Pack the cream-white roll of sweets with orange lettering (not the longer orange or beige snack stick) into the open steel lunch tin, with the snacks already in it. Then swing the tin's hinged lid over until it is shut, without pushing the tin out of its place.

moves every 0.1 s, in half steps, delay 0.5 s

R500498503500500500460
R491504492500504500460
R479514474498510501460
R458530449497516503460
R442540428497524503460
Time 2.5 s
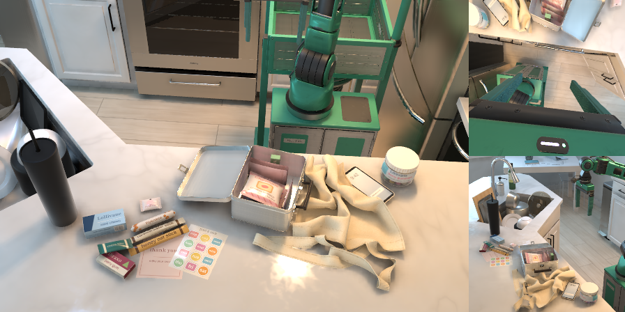C546 R529683540500600500400500508128e582635628

R427550410497530503460
R426552408494530502469
R422554404494532502500
R420552405494532502500
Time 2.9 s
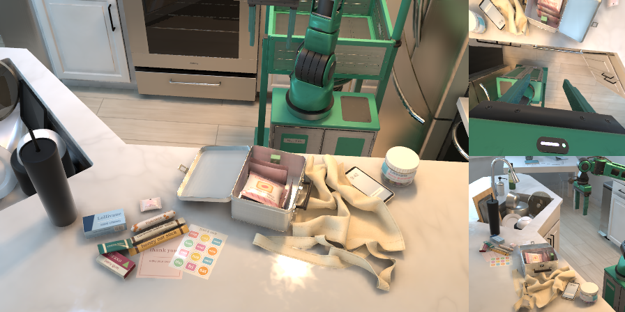C546 R526685536500600500401500513088e581635625

R419552406494532505500
R419556406494532505500
R425556404495532504500
R419556403495534504500
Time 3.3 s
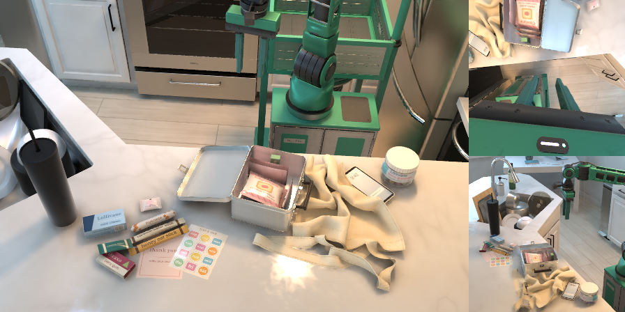C546 R511697516498600498406499534048e572634608

R421556402494532505500
R422554404494532505500
R422554404494532505500
R425554404494532505500
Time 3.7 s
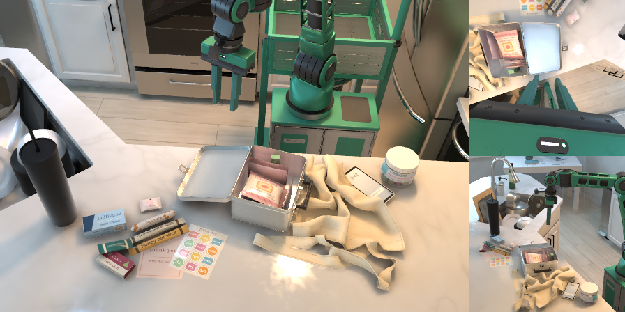C546 R492709493495600496418498557042e555638583

R426554408495530504500
R427554413494526502500
R432558416495520504500
R438556427497514503500
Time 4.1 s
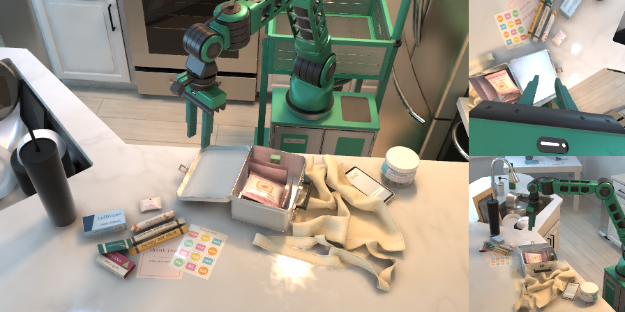C546 R477720474492600495432498573042e544646567

R455550441
R462544459498504501500
R480526478
R493512495
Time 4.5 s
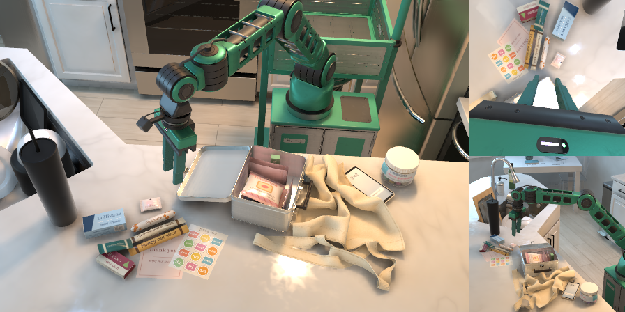C546 R461732454489599494449500586042e532663546

hold
hold
hold
hold
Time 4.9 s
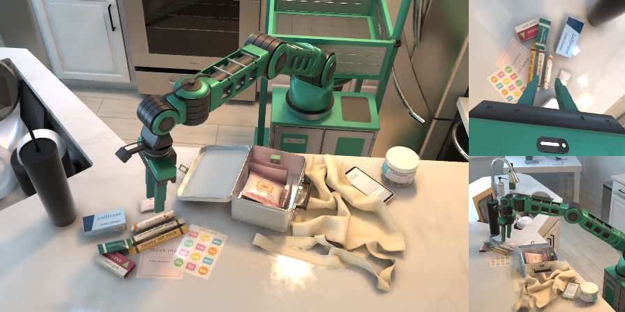C546 R451743442488599494453499588042e521686529

R501498507
R499496508
hold
hold
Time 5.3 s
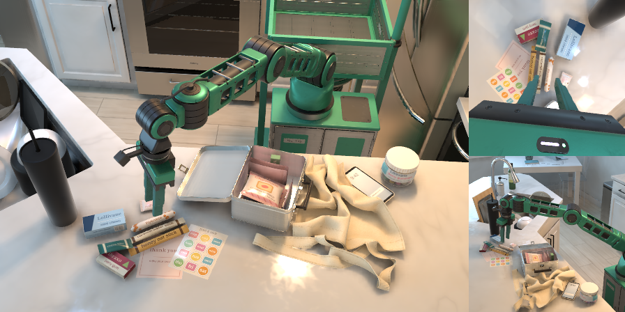C546 R451743442488599494453499588042e522686529

R503500507
hold
R502502506499500498482
R499516508
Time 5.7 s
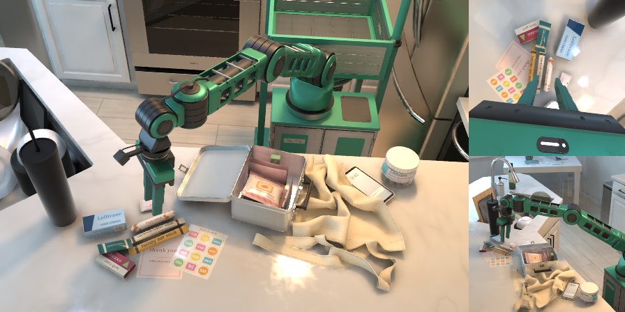C546 R451743442488599494453500588042e521686529

R496530511
R496538511498500501500
R496542508
R496538508
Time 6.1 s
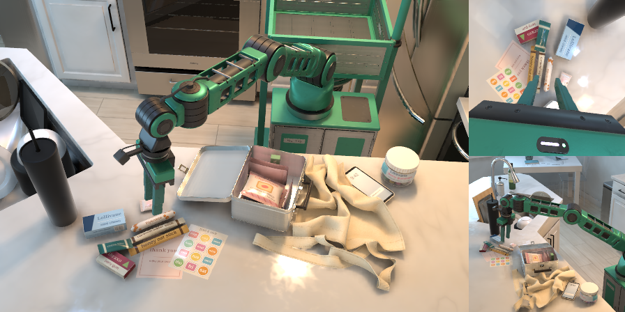C546 R451743442488599494453500588042e522685529

R496536508
R499530508
R501526507
R501522504
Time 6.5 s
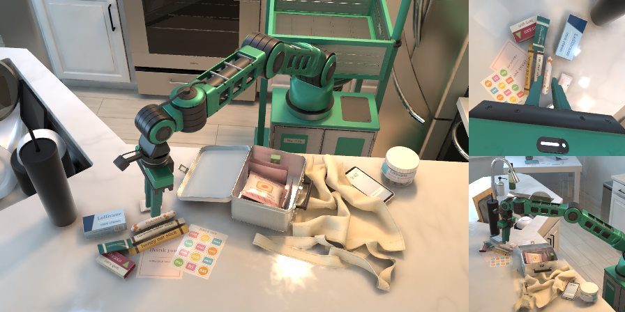C546 R450750443488599493453500588024e521684531

R500520503
R501512504
hold
hold
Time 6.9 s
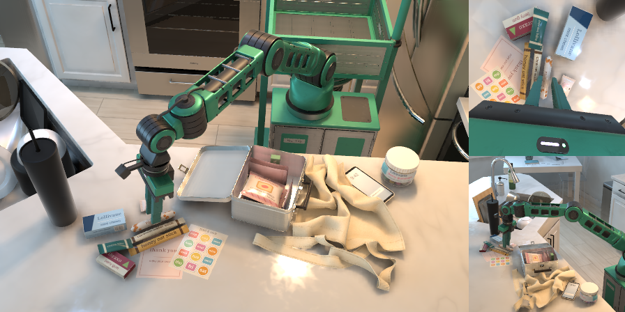C546 R450757444488599493453500588024e520683532

hold
R501498504500500500490
hold
hold
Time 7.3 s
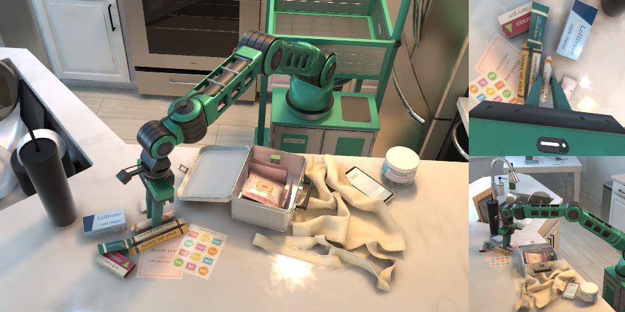C546 R450761444488599493453500588024e520683532

hold
R501494504
R501478504500500500496
R501456504
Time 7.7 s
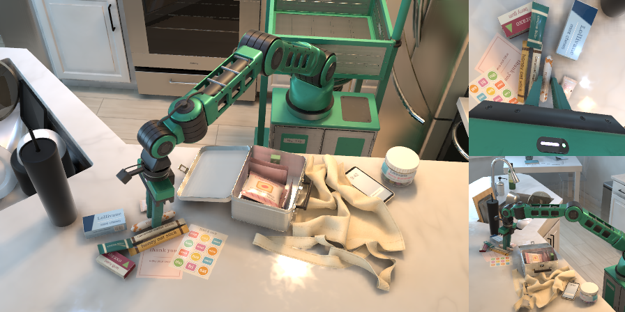C546 R450761444488599493453500588017e520683532

R508428507500496500500
R518410509500488500500
R536398512500480500500
R554406516500476500500
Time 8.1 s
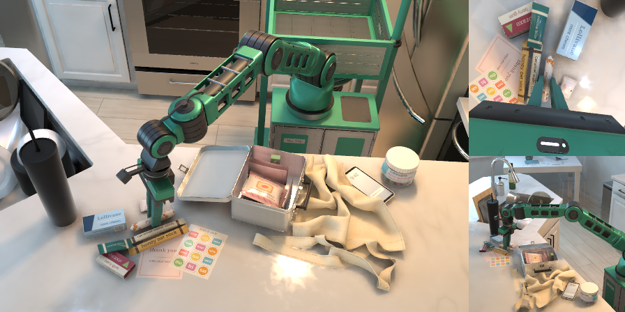C546 R450760444488599493453500588017e520683532

R580422520499470498500
R603448525499464498500
R614474529500462500500
R625486530500462500500
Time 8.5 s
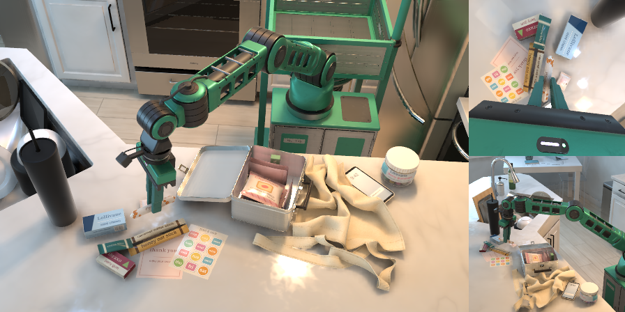C546 R452744444488599493448500585017e522681533

R623492532500464500500
R623492532500464497500
R625494530500462497500
R621498528502464499500e532478523
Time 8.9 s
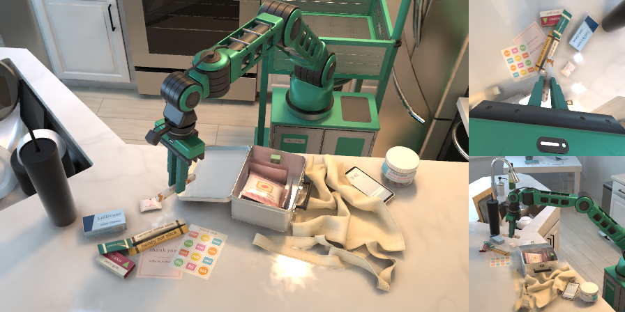C546 R473730449490599490427500568017e535661546

R609506527500472500500
R590522525502480499500
R572530519500488497500
R547530513
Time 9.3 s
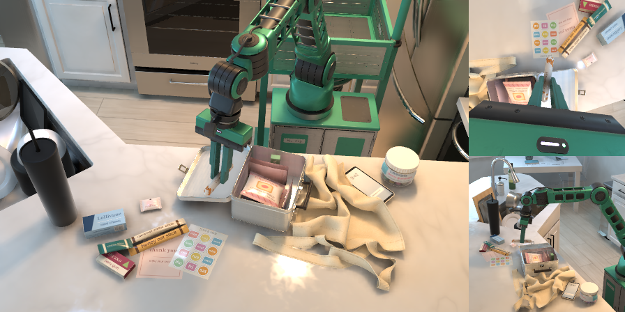C546 R500729455493599487411500545017e547648560

R523516510500498500500
hold
hold
R498498501
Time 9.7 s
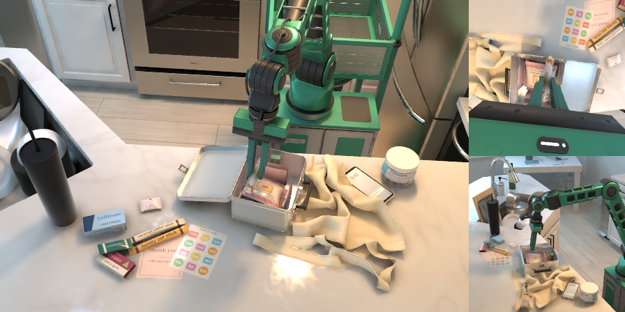C546 R518732459495599487405500531017e553644567

hold
hold
R500500503
R500504500499502498500
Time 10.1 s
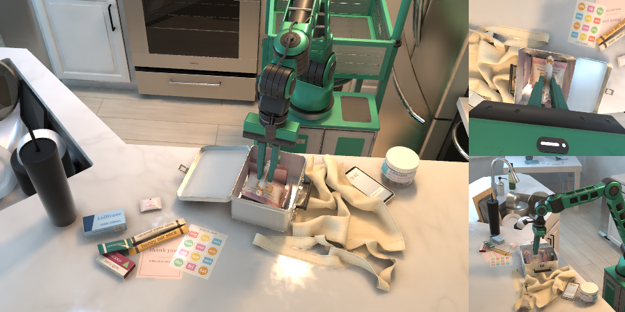C546 R523736460496599487404500530017e554643569

R499508498
R499508498
R500508500
R500508503
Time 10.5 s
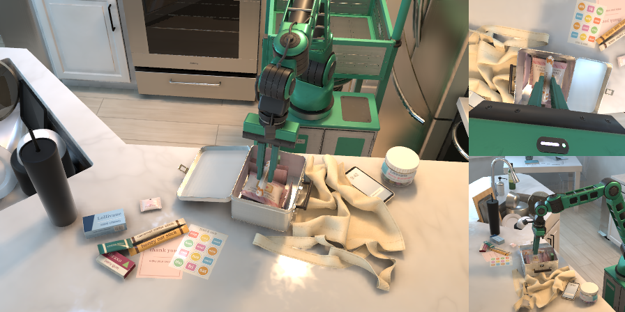C546 R523736460496599487404500530017e554643569

R500510503
R500510503
R500510503
R500510503
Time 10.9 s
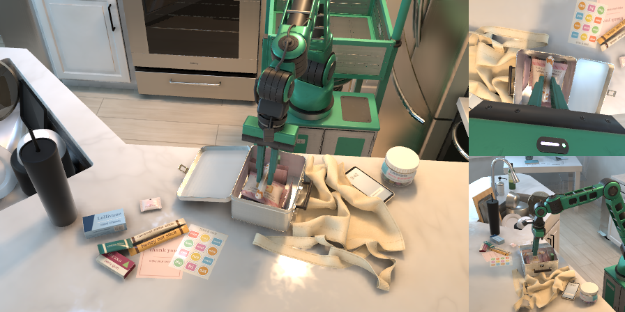C546 R523738459496599486405500531017e554643568

R500510503
R500510503
R500508503
R500508503
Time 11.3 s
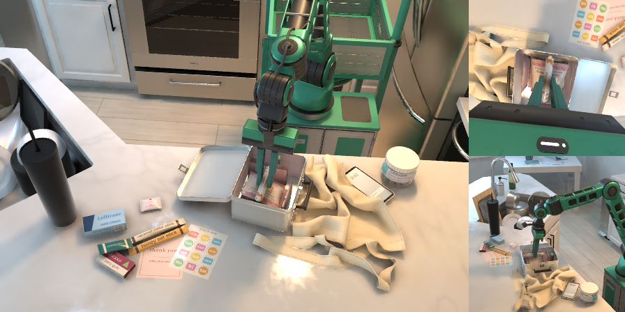C546 R522740459496599487405500530017e553643568

R501498504
hold
hold
hold
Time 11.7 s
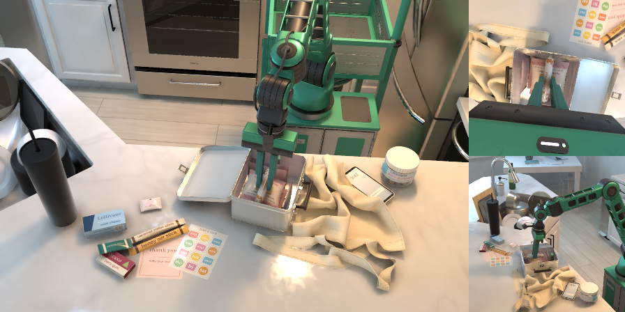C546 R522743459496599486405500530017e553644567

hold
hold
hold
R500498503500500500532
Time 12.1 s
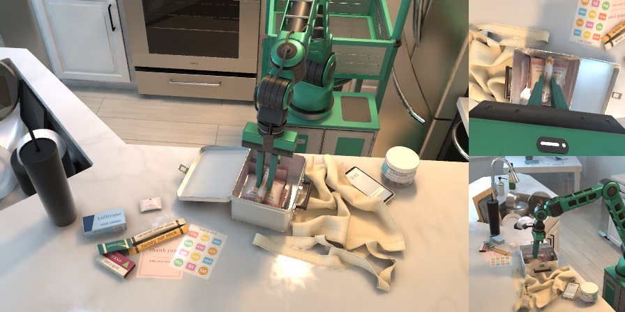C546 R523743459496599486405500530017e553644567

hold
hold
hold
hold
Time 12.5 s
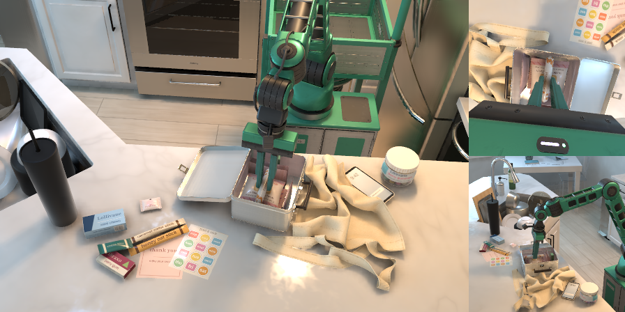C546 R523743459496599486405500530017e553644567

hold
R500492503
R500472503
R498448504499504498500
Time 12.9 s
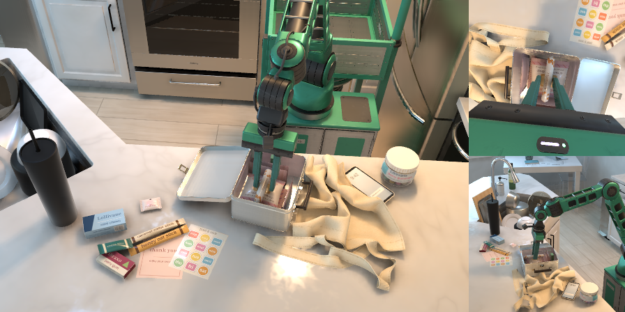C546 R522743459496599487405500530047e553644567

R493428513495514497500
R483426529490528490500
R471446550481548482500e488486548
R459480564474564475500e495484561
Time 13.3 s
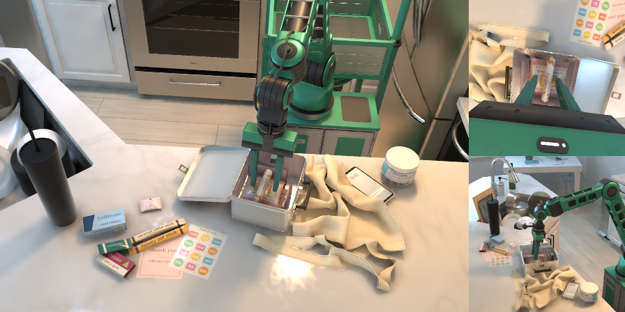C546 R522742459496599487405500530049e553644567

R460498571470572473500
R457504571470572473500
R456504569470570473500
R454504571472572471500
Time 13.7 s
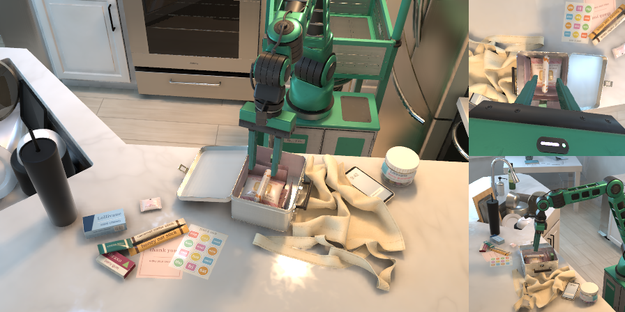C546 R520728463498598482410507544049e554641574

R454502571473572473500
R451504573473572473500
R448506573471572474500
R445516572473570476500
